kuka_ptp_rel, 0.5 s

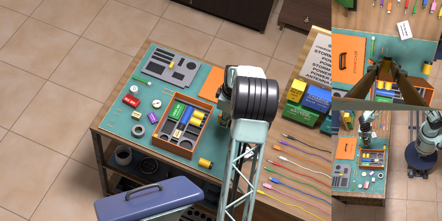R joints -4 31 110 -3 36 110, 754 41 912, 7 -2 -100, -97 25 -7, 32. Torso joints 20. Base. Camera -346 174 2612, 54 6 -84, 18 -98 4

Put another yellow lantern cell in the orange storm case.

PTP_REL {A1 -9.66, A2 -5.06, A3 3.60, A4 -7.00, A5 -3.48, A6 15.13}
GRIP(24.0)
